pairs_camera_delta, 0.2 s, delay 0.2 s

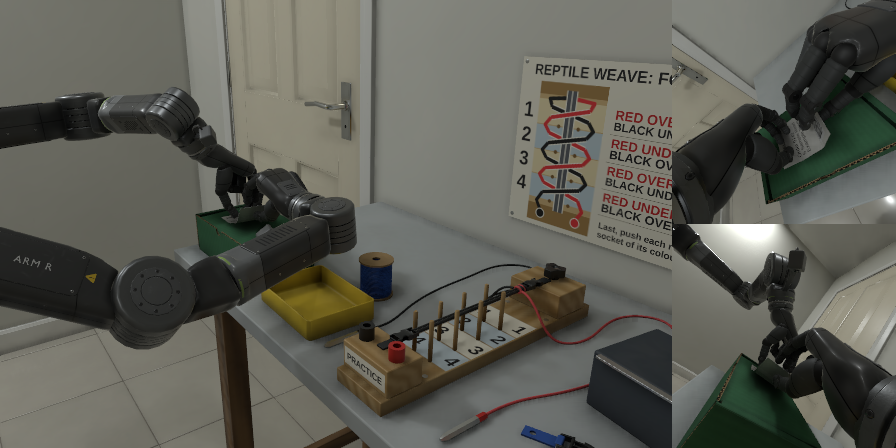R -147 -32 1039, -48 30 83, -38 -92 11, 16, tips 15 31 125, 24 62 125, 6 62 125, -10 40 66, -21 39 60. L -187 -25 1097, 1 94 33, -82 20 -54, 16, tips 16 -37 122, 24 -74 125, 6 -63 124, -10 -40 62, -21 -40 56. Base. Camera 440, -1 -94 -34

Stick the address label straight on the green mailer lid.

R: position x=+2 y=+3 z=-2 grip=+1 thumb thumb_x=+0 thumb_y=+0 thumb_z=+0 index index_x=+0 index_y=+0 index_z=+0 middle middle_x=+0 middle_y=+0 middle_z=+0 ring ring_x=+0 ring_y=+0 ring_z=-1 little little_x=+0 little_y=+0 little_z=-1 | L: position x=-3 y=+14 z=+4 rotation rx=-0.6 ry=-0.4 rz=+2.3 grip=+12 thumb thumb_x=-1 thumb_y=+13 thumb_z=+3 index index_x=+0 index_y=+9 index_z=+0 middle middle_x=+1 middle_y=-7 middle_z=+1 ring ring_x=+0 ring_y=+0 ring_z=+4 little little_x=+0 little_y=+0 little_z=+4 | base forward=+0 left=+0 turn_left=+0.0
